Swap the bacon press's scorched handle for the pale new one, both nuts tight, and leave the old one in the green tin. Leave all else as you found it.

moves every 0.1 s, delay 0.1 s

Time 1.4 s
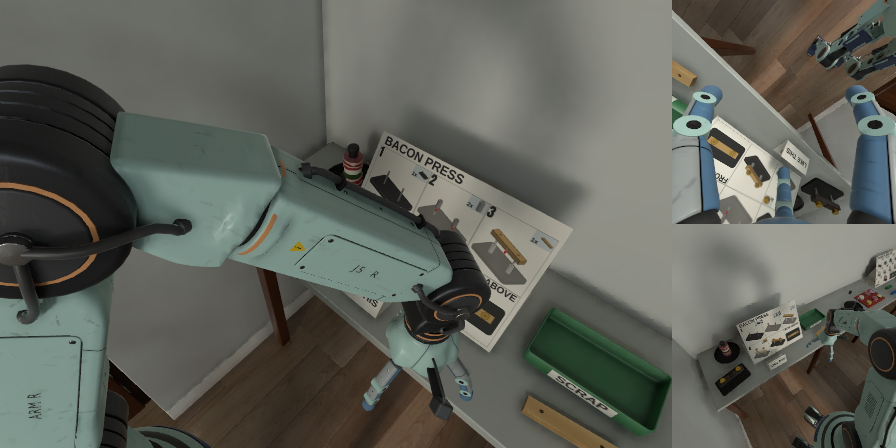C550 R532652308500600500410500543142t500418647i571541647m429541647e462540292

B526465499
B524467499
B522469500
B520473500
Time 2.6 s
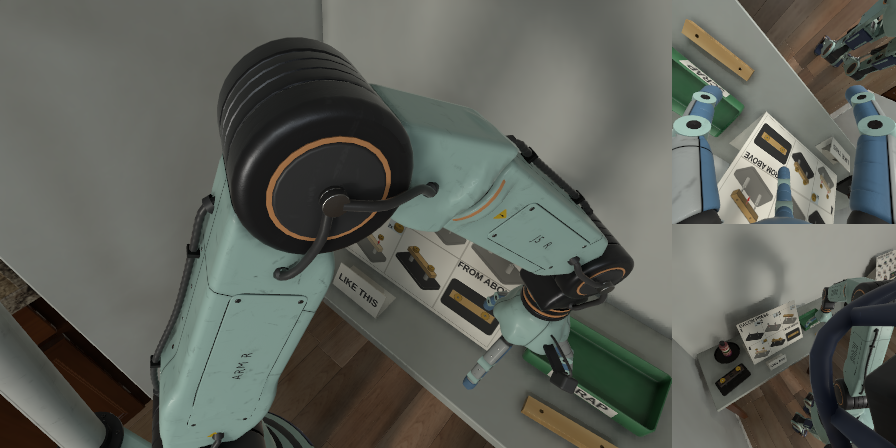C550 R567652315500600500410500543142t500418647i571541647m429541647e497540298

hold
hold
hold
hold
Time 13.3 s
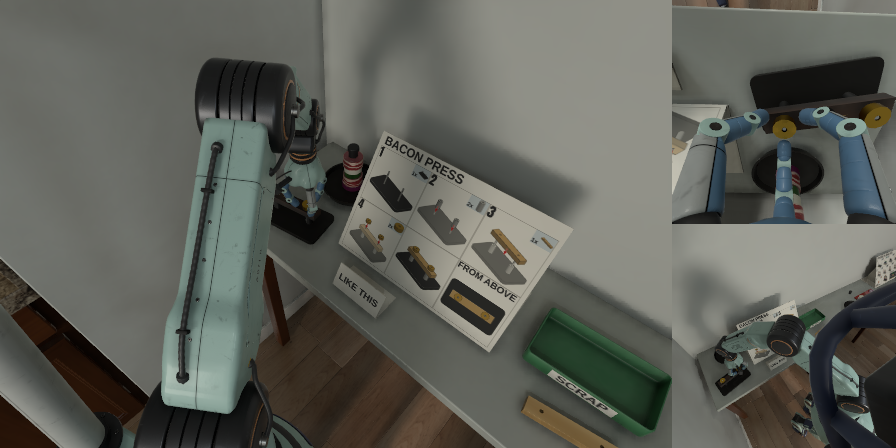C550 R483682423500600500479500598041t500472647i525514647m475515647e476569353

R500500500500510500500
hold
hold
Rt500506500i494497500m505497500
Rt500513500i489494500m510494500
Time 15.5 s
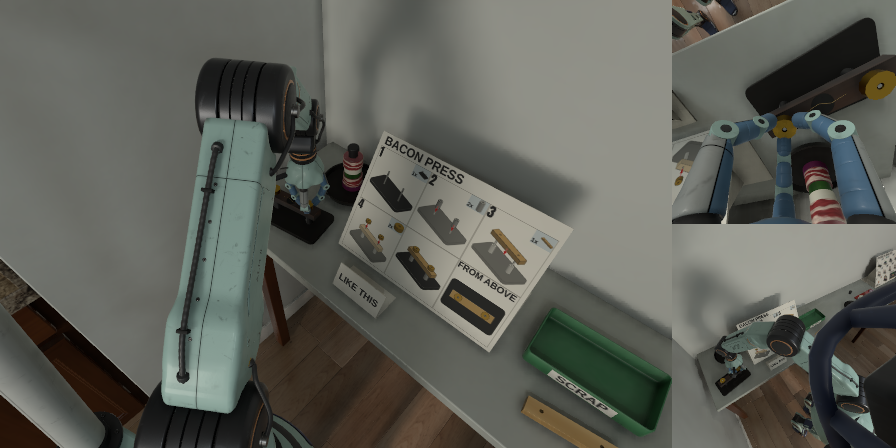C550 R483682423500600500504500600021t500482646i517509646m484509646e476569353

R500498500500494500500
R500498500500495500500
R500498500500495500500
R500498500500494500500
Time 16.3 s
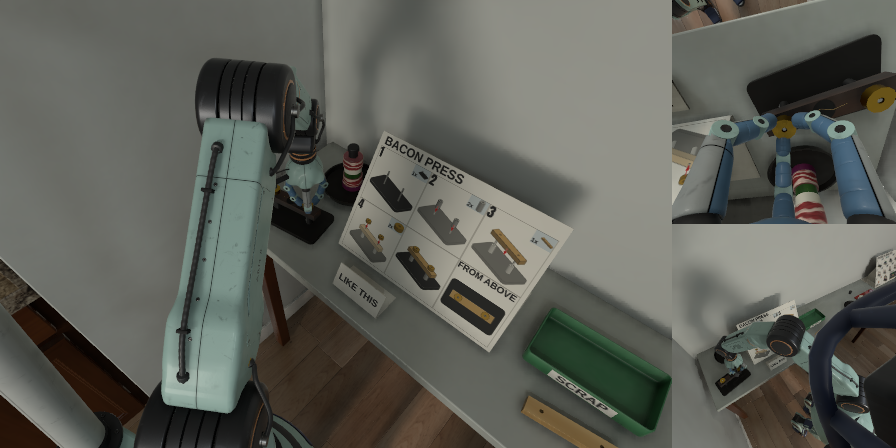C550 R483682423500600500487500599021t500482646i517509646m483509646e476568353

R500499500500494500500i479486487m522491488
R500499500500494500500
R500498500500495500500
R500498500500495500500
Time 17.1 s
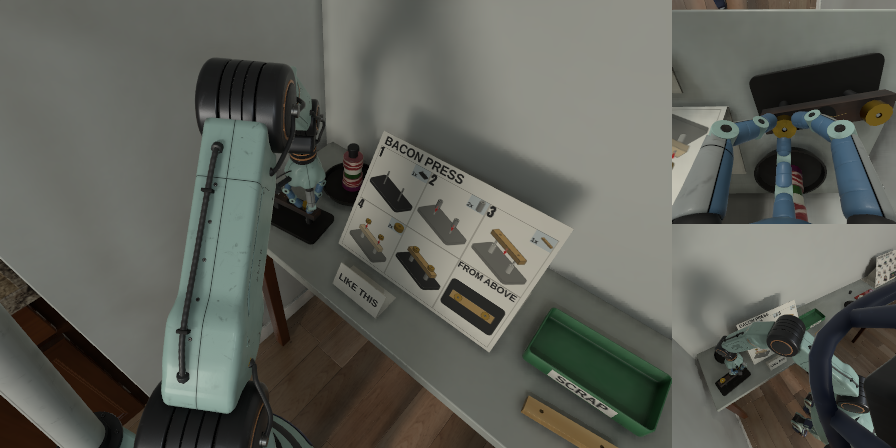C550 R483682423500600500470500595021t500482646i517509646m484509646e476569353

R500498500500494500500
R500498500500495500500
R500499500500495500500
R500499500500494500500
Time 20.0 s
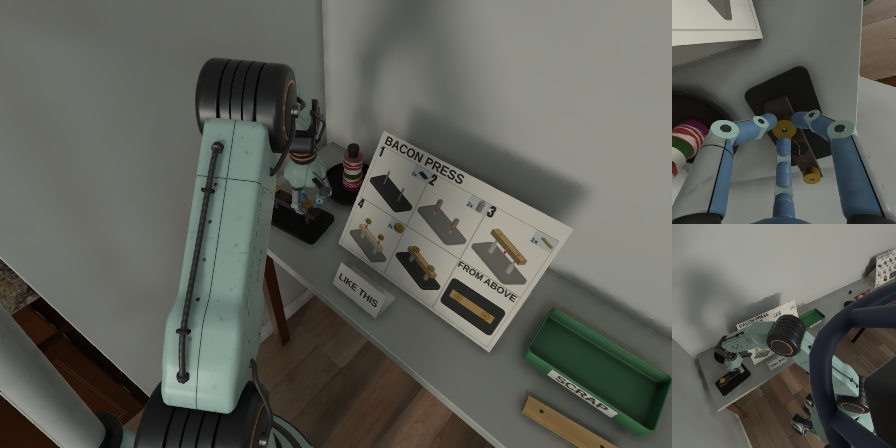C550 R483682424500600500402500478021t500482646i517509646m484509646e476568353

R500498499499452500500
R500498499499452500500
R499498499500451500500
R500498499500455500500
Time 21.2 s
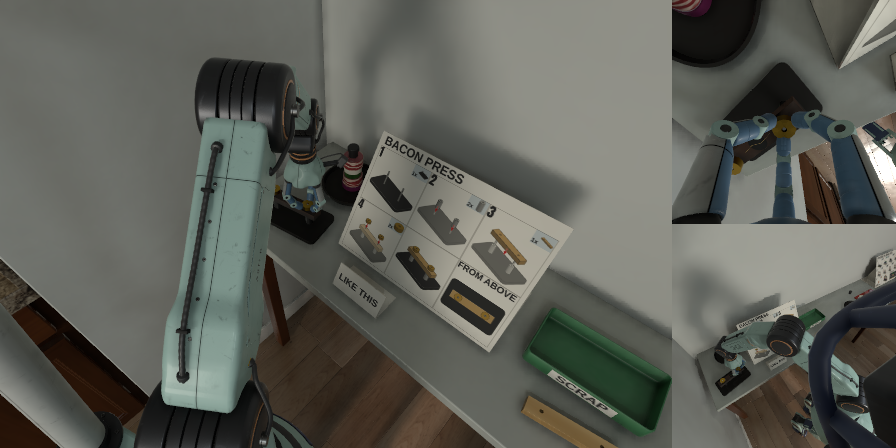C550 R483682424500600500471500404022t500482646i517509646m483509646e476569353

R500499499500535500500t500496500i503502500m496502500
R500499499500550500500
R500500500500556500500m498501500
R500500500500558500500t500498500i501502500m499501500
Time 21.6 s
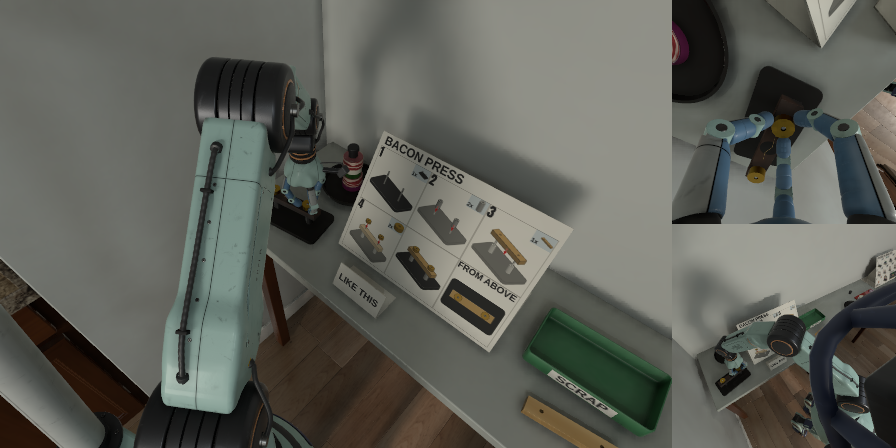C550 R483682423500600500422500438030t500477646i521510646m479511646e476568353

R500500500500558500500m499501500
R500500500500559500500
R500500500500559500500t500499500i501501500
R500500500500558500500
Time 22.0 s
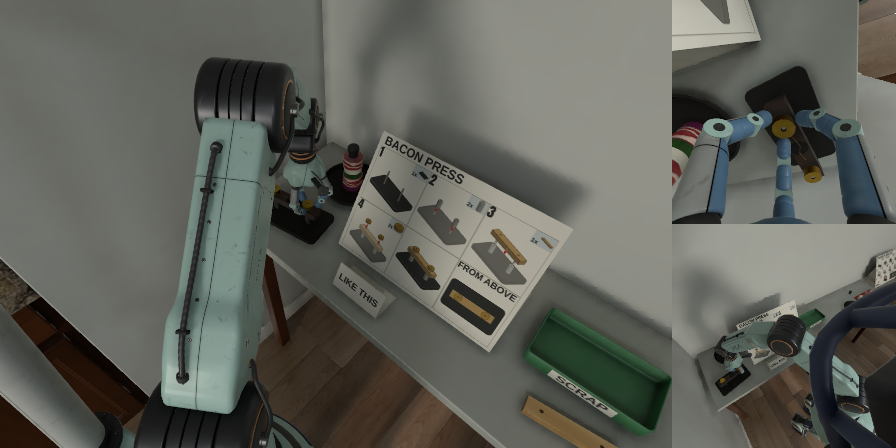C550 R483682423500600500401500511033t500475647i521512646m479512646e476568353

R500500500501558500500
R500500500501558500500
R500500500500558501500
R500500500500559501500
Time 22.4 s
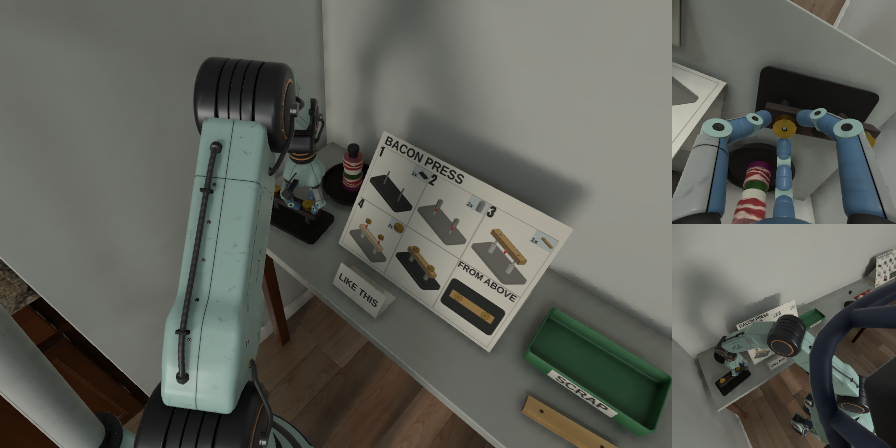C550 R483682423500600500455500589034t500475647i522512646m478512646e476568353

R500500500500558500500
R500500500500559500500
R500500500500559500500
R500500500500558500500
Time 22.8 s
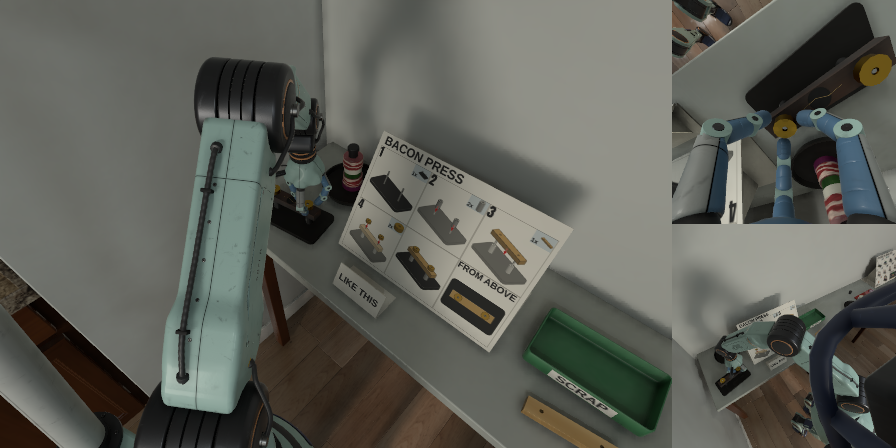C550 R483682423500600500541500591034t500475647i522512646m478512646e476568353

R500500500500558500500
R500500500500558500500
R500500500501559500500
R500500500501558500500
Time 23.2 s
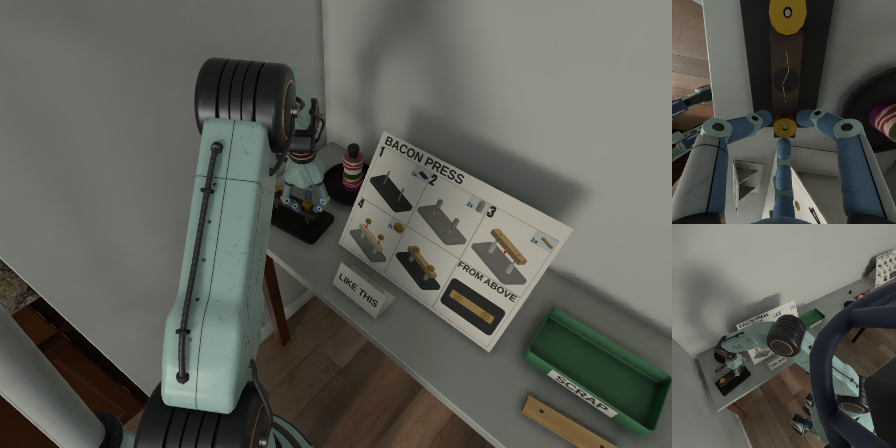C550 R483682423500600500597500525034t500475647i522512646m478512646e476568353

R500500500500558500500
R500500500500558500500
R500500500500559500500
R500500500500559500500
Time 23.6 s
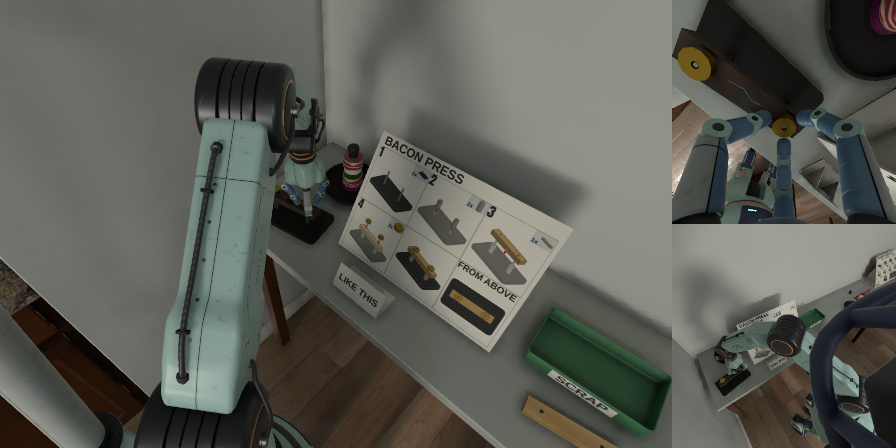C550 R483682423500600500581500441034t500475647i522512646m478512646e476568353

R500500500500559500500
R500500500500554500500
R500500500500533500500
R500500500500512500500
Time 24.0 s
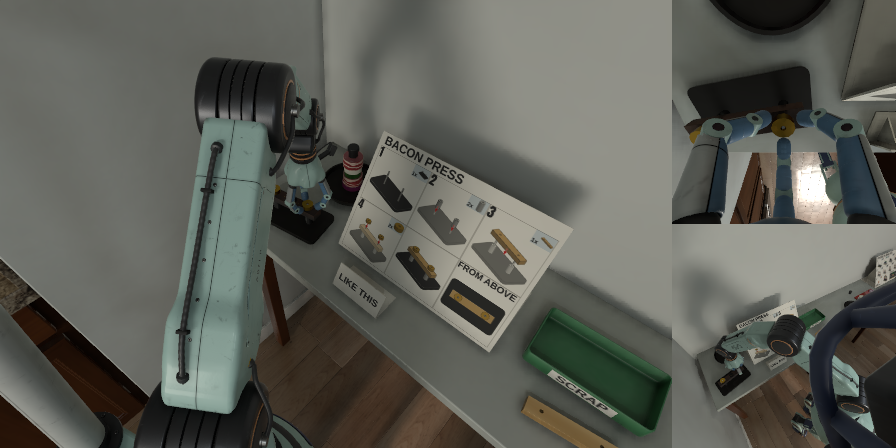C550 R483682423500600500518500402034t500475647i522512646m478512646e476568353

hold
hold
R500500500500499500500t500505500i495497500m505498500
R500500500500498500500i491495500m508495500
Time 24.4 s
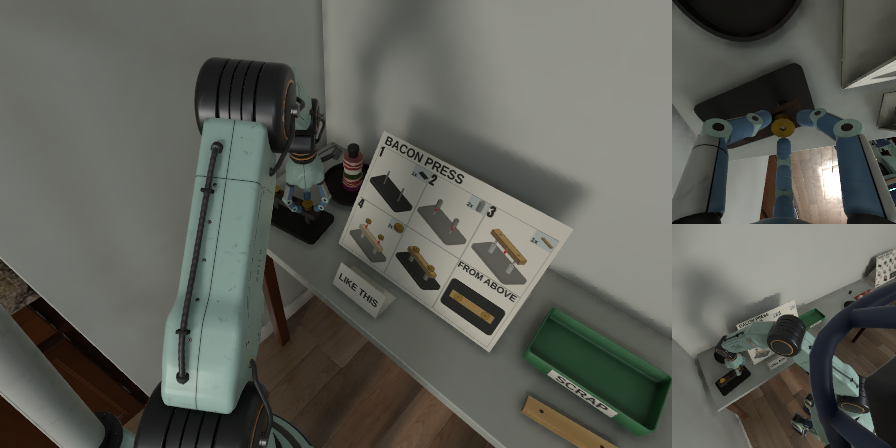C550 R483682423500600500508500400034t500475647i522512646m478512646e476568353

Rt500505500i496498500m504498500
R500500500500498500500t500499500i495498500m504498500
R500500500500493500500t500503499i497498499m503499499
R500500500500484500500t500507497i491495496m508495496
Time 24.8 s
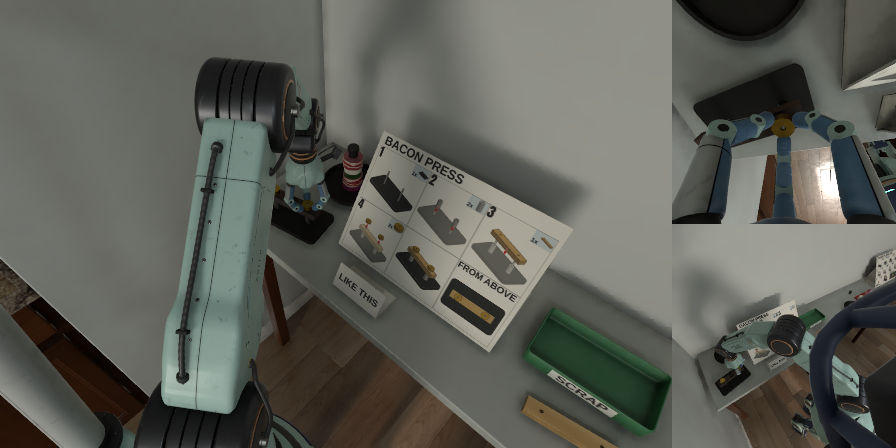C550 R483682423500600500512500401025t500478647i517510647m483510647e476568353

R500500500500466500500t500512495i487492493m513493493
R500500500500450500500t500512495i487491492m514493493
R500500500500443500500
R500500500500440500500i488490493
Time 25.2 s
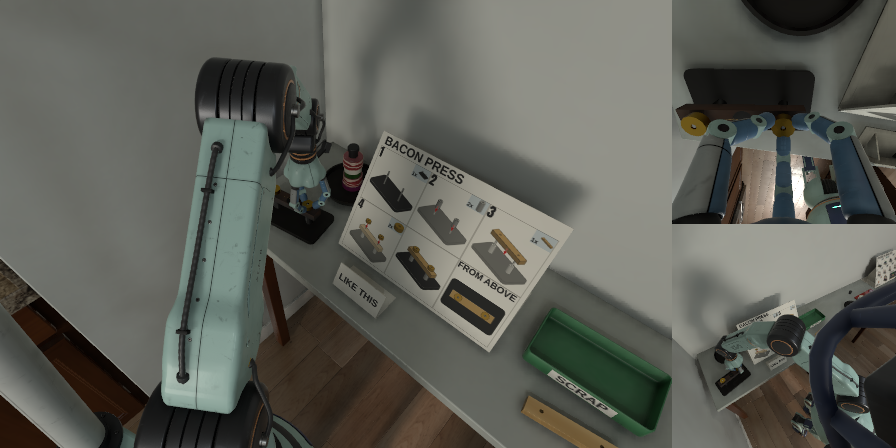C550 R483682423500600500564500423022t500480646i515510646m484508646e476568353

R499499500500440500500
R499499500500442500500
R500500500500442500500
R500500500500441500500
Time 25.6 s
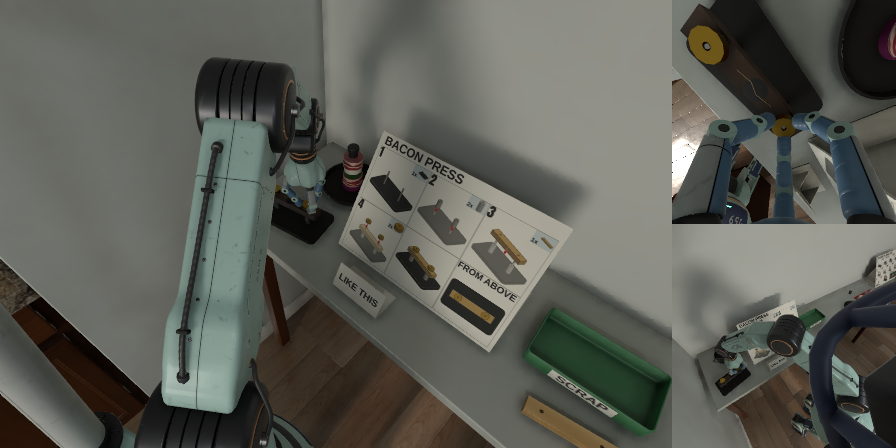C550 R483682423500600500600500502022t500480646i516510646m484509646e476568353

R499499500500441500500
R499499499500442500500
R499500499500441500500
R500500499499441500500
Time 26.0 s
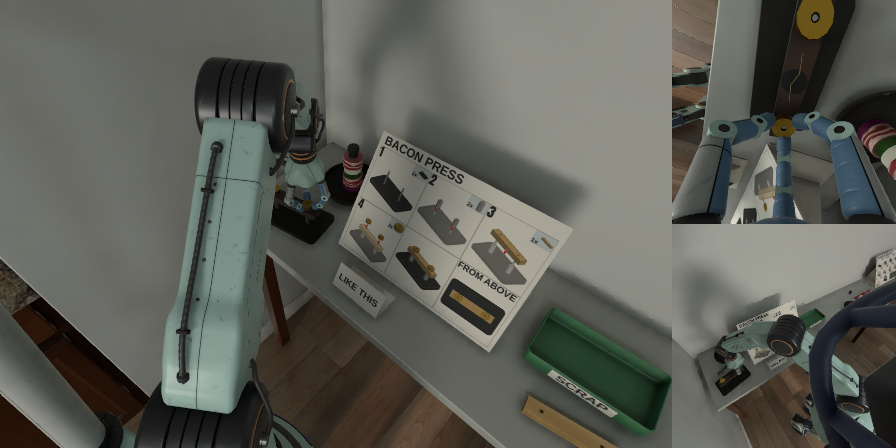C550 R483682424500600500569500572022t500480646i516510647m484509646e476568353

R500500499499441500500t500509496i488488492
R499500499500442500500
R500499499500441500500
R500499499499441500500
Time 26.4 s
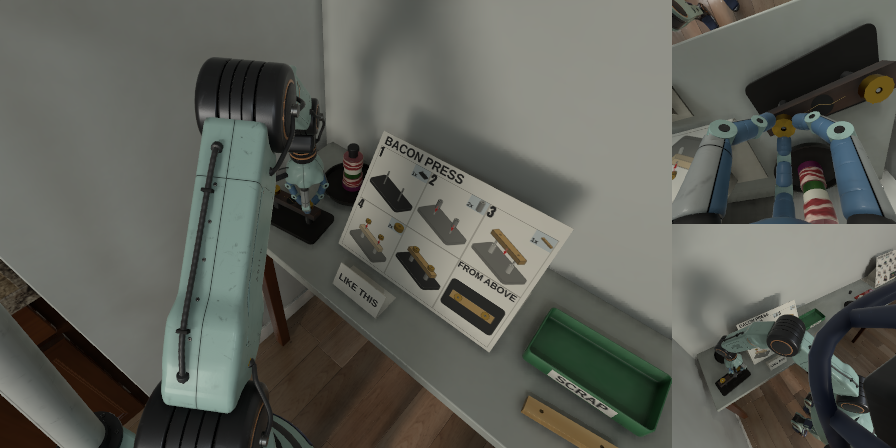C550 R483682424500600501477499597022t500480646i516510646m484509646e476568353

R500500499499442500500
R500500499500441500500
R500499499500441500500
R500499499500441499500
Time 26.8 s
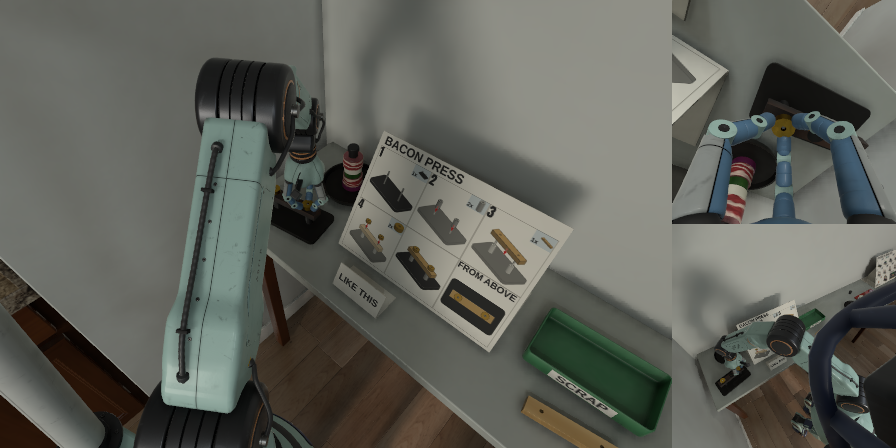C550 R483682424499600500410500543022t500480646i516510646m484509646e476569353

R501500499500441499500
R501500499500441500500
R501499499500442500500
R501499499500442500500
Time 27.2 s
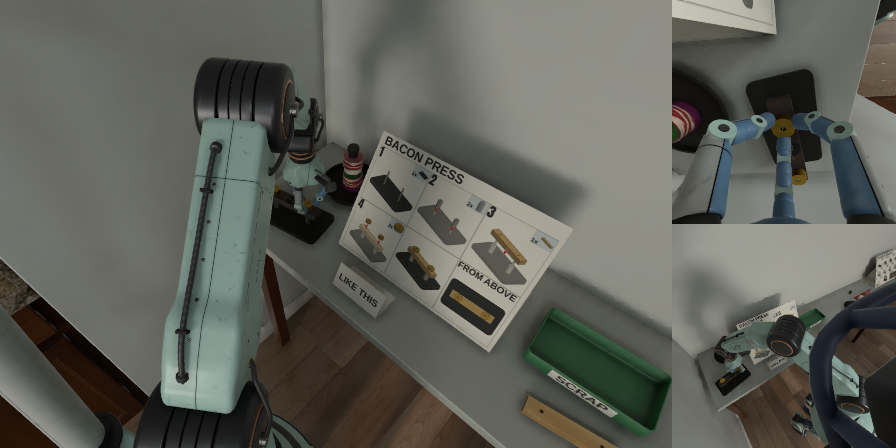C550 R483682424500600500410500457022t500480646i516510646m484509646e476568353

R501500500500440500500t500510496i489488493m514495493
R501500500500446500500
R501499500500466500500
R501500500500488500500
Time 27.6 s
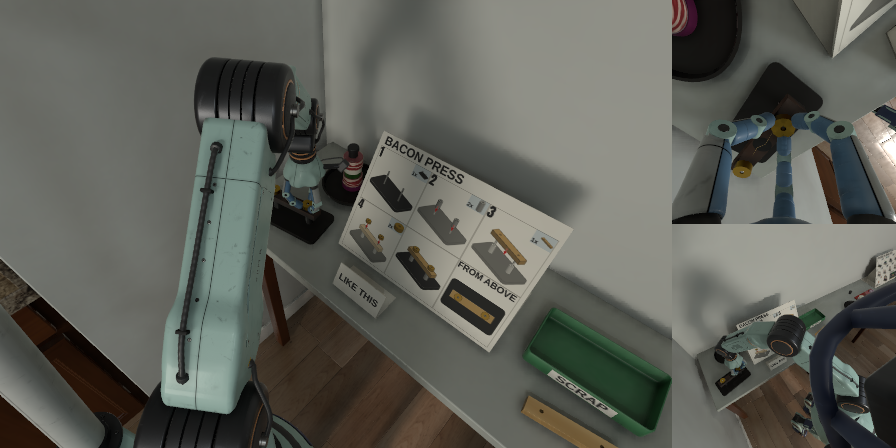C550 R483682423500600500470500405022t500480646i516509646m485509646e476568353

hold
Rm512493494
Rt500508497i491492495m509495496
R501500500500501500500t500503499i497497499m503498499
R500500500500504500500t500499500i501501500m499501500
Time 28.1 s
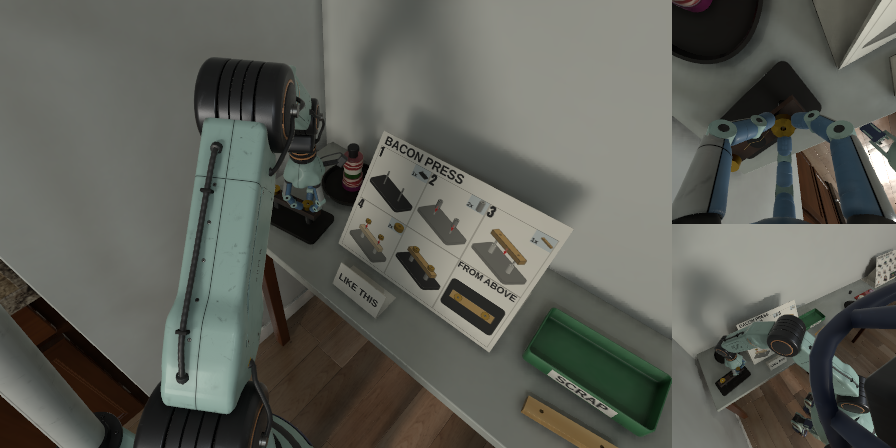C550 R483682423500600500475500403022t500479646i516509646m485510646e476568353

R500500500500510500500t500497500i503502500m498502500
R501500500500518500500t500496500i504502500m496502500
R501500500500535500500
R500500500500550500500t500499500i502501500
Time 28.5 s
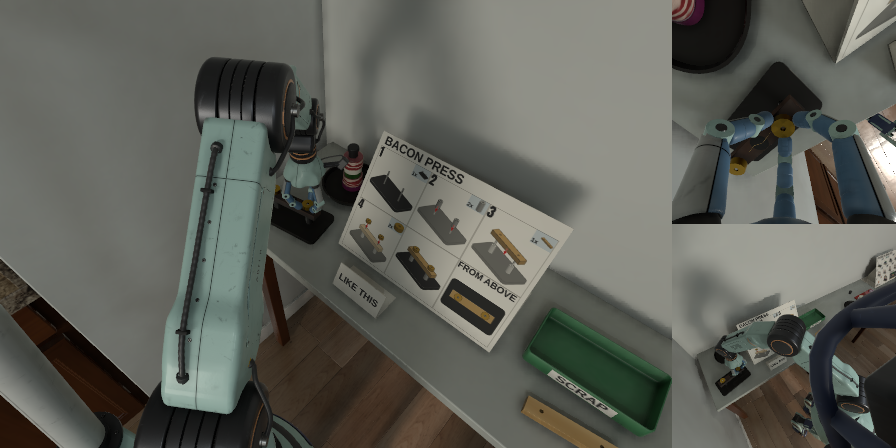C550 R483682423500600500460500408028t500477647i519510647m482512646e476568353

R499500500500557500500
R499500500500559500500i501501500m498501500
R500500500500558500500t500499500
R500500500500558500500i501501500
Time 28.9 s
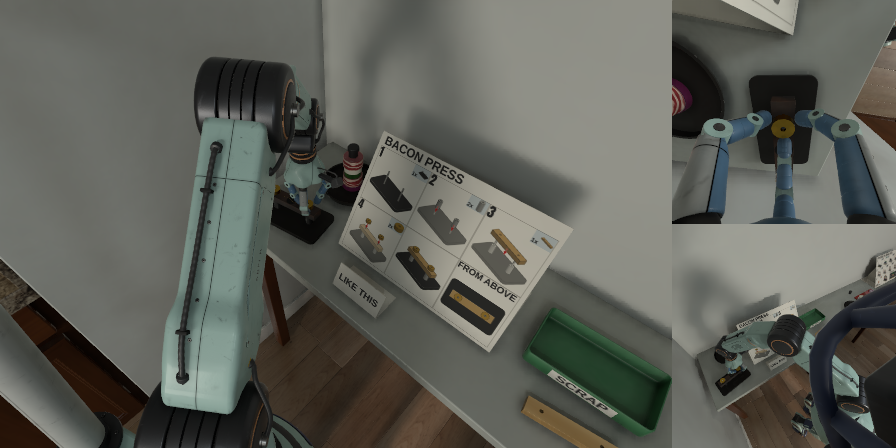C550 R483682423500600500403500477032t500475647i521511647m480512647e476568353

R500500500500558500500i501501500m499500500
R500500500500558500500
R500500500500559501500
R500500500500558501500
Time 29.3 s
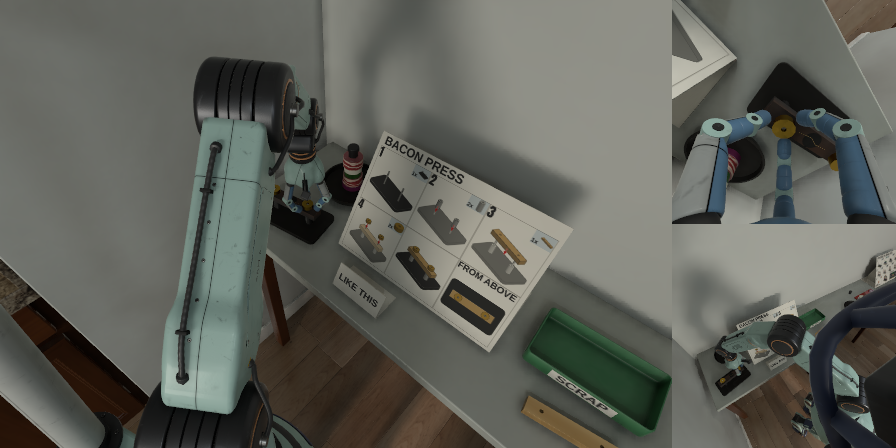C550 R483682423500600500421500561035t500474647i522512647m478513647e476568353

R500500500500559500500
R500500500500558500500
R500500500500558500500
R500500500500558500500
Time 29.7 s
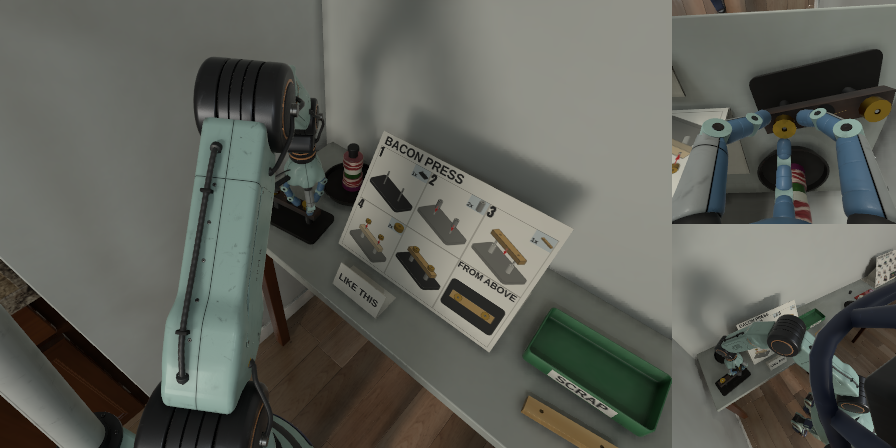C550 R483682423500600500498500600035t500474647i522512647m478513647e476568353

R500500500500558500500
R500500500500559500500
R500500500500559500500
R500500500501559500500
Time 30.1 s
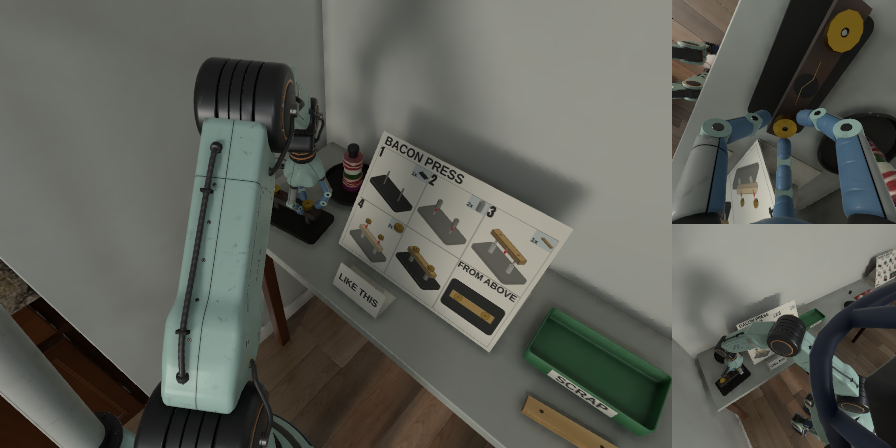C550 R483682423500600500577500564035t500474647i522512647m478513647e476568353

R500500500501558500500
R500500500500558500500
R500500500500558500500
R500500500500558500500
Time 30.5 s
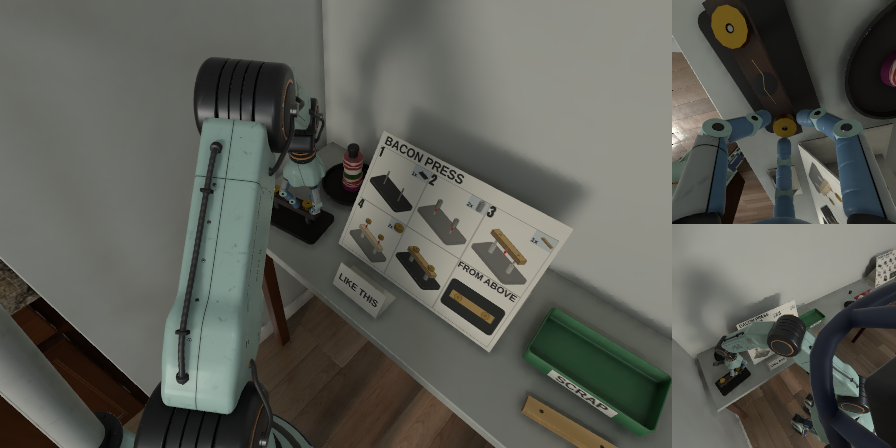C550 R483682423500600500598500481035t500474647i522512647m478513647e476568353

R500500500500558500500
R500500500501559500500
R500500500501558500500
R500500500500554500500
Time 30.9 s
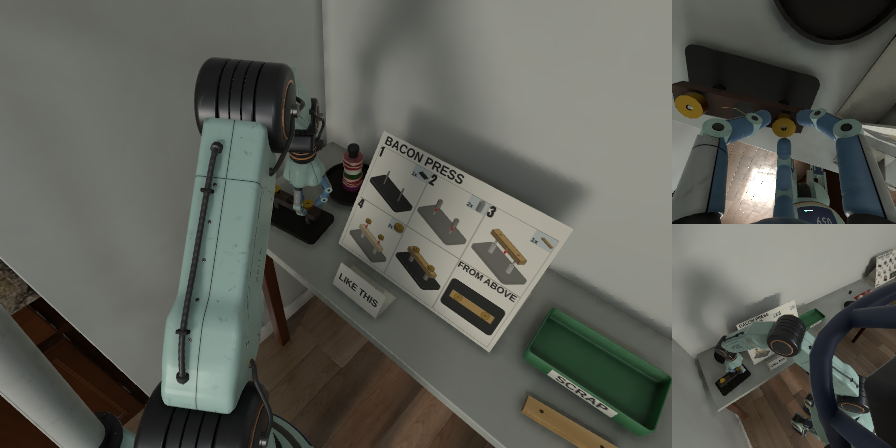C550 R483682423500600500547500412035t500474647i522512647m478513647e476568353

R500500500500534500500
R500500500500512500500
R500500500
hold
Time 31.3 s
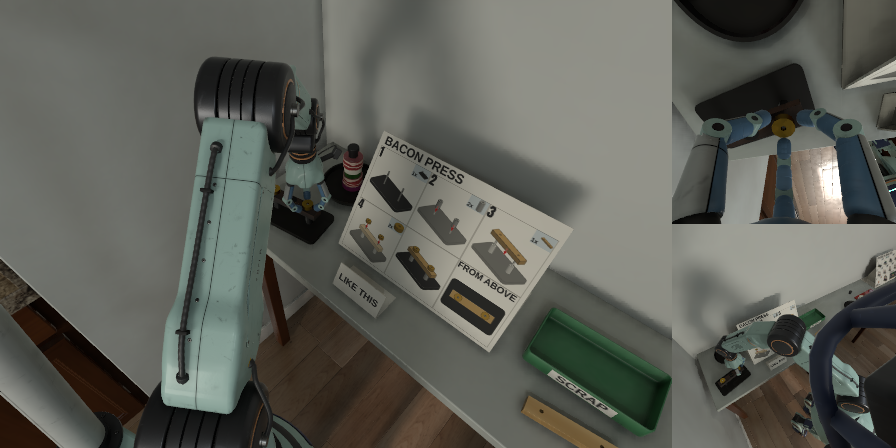C550 R483682423500600500508500400035t500474647i522512647m478513647e476568353

hold
hold
hold
R500501500
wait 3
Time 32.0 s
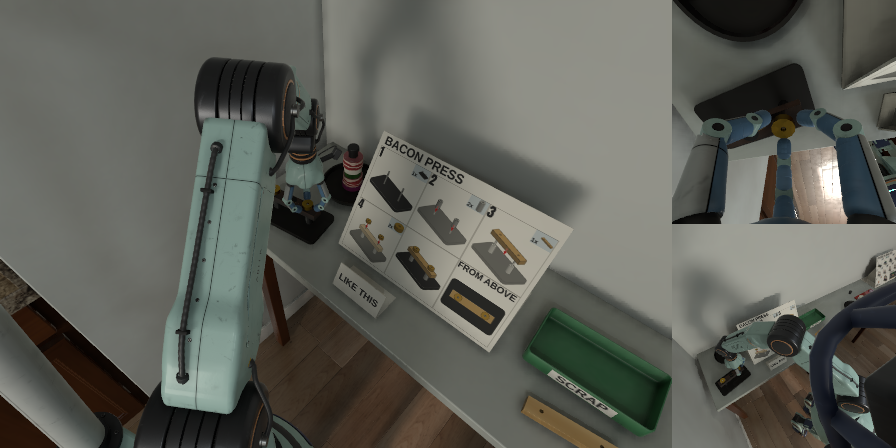C550 R483682423500600500508500400035t500474647i522512647m478513647e476568353

Rt500510500i495498500m504497500
hold
R500500500500499500500t500505500i495497500m504497500
R500500500500497500500t500500499i495497500m505498500
R500501499500492500500i498498500m505498500
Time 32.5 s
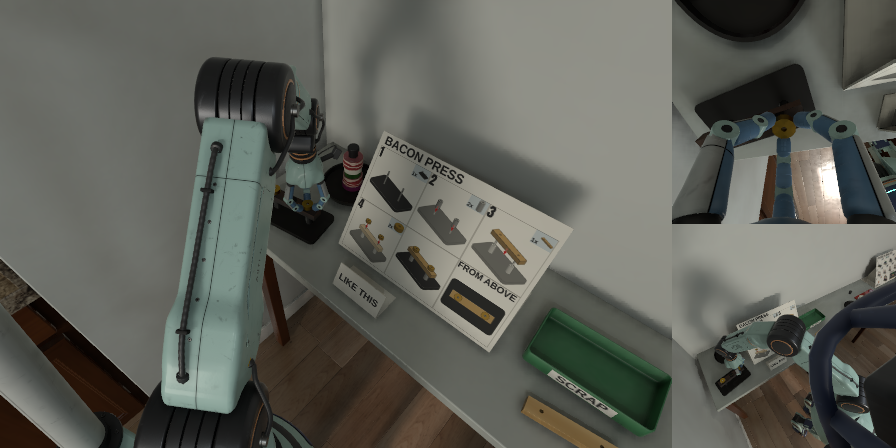C550 R483682424500600500510500401025t500480647i518510647m482510647e476568353

R500501500500484500500t500507498i495497498m505498498
R500500500500467500500t500512496i491494495m509495495
R500500500500450500500t500515494i487492492m513493492
R500500500500443500500m513492492
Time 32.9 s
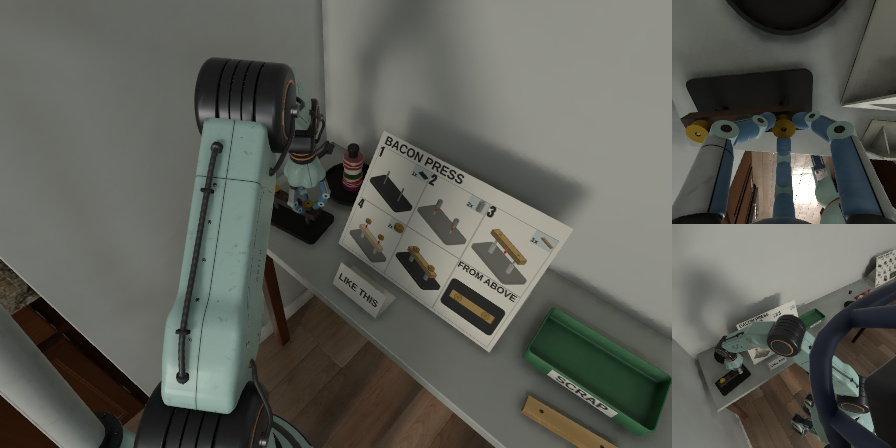C550 R483682424500600500545500411023t500481647i516510647m483510647e476568353

R500500499500441500500m513492493
R500499499500441500500t500512495i488491493
R500499499500441499500
R500499500500442499500
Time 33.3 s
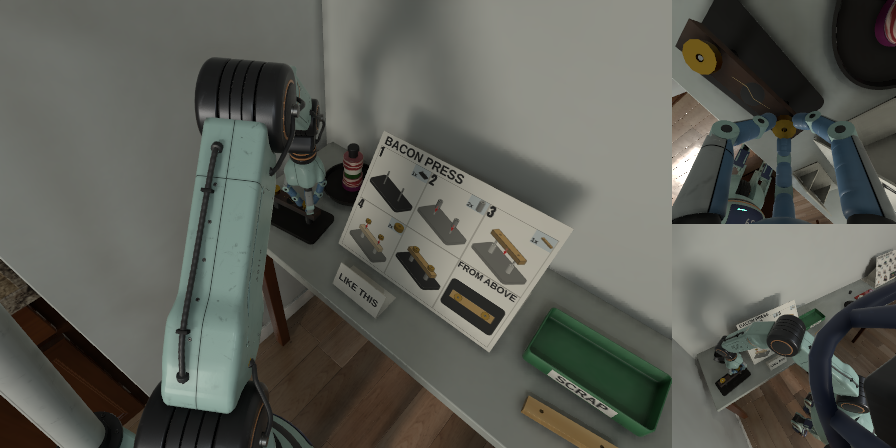C550 R483682424500600500598500480022t500481647i516510646m483510646e476568353

R500499500499442500500
R500500500499441500500
R500500500500441500500
R500499499500441500500
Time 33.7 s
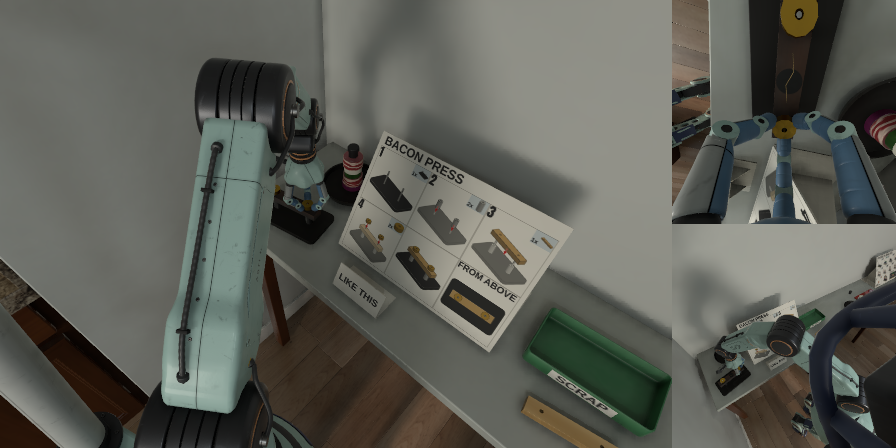C550 R483682423500600500570500571022t500482647i516510646m483510646e476569353

R500499500500441500500
R500500500500440500500
R500499500500441500500
R500499500500442500500
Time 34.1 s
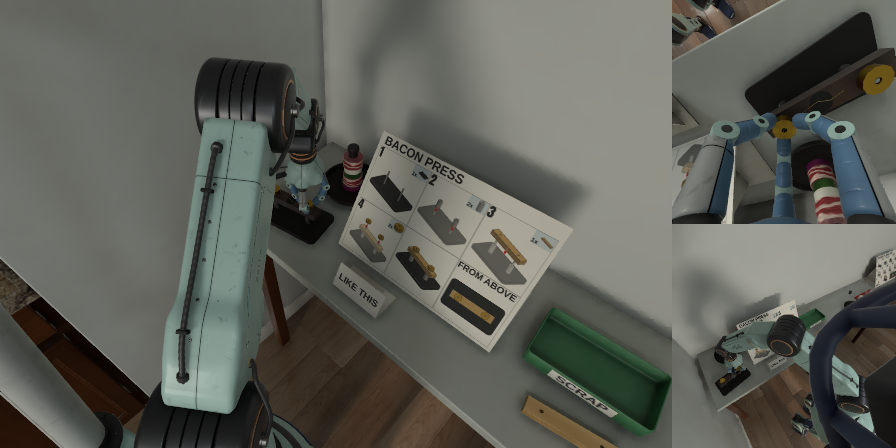C550 R483682423500600500489500599022t500482647i516510646m483510646e476568353

R500500500500441500500
R500500500500440500500
R500499500500441500500
R500499500500441500500i488490493m513491492
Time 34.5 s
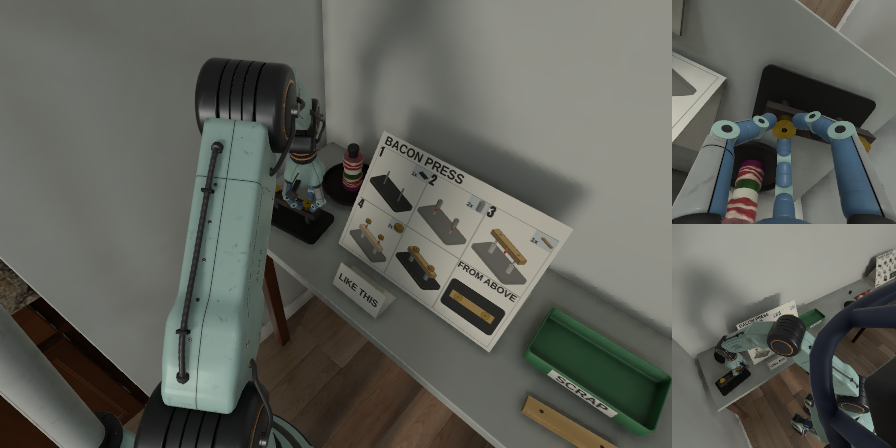C550 R483682423500600500422500563022t500482647i516510646m483510646e476568353

R500500500500441499500
R500500499500442499500
R500499499500442500500
R500499500500441500500
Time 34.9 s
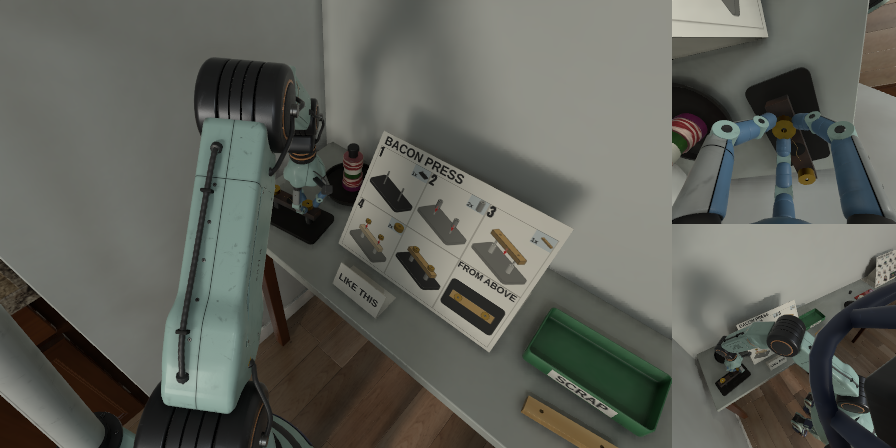C550 R483682423500600500402500479022t500482647i516510646m483509646e476568353

R500499500500441500500
R500499499500441500500
R500500499500446500500
R500500500500466500500
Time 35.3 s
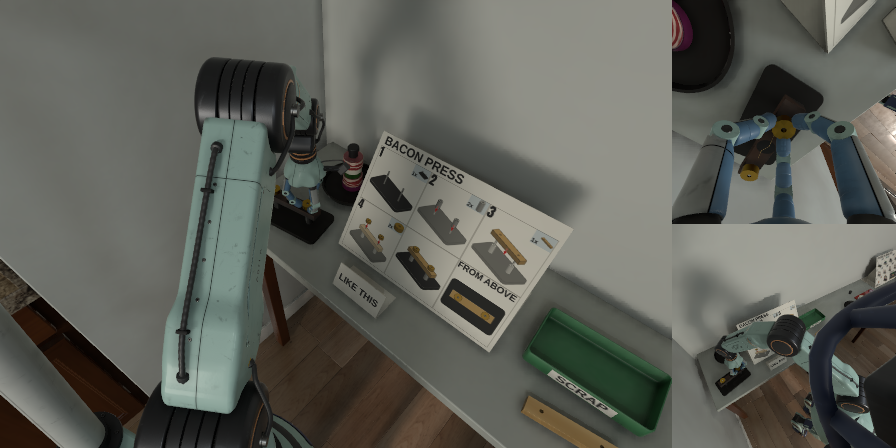C550 R483682424500600500455500411022t500481647i516510646m483509646e476568353

Ri490490494m513491493
hold
R500499499
Rt500509496i492493495m510493495
Rt500503499i497498499m504498499
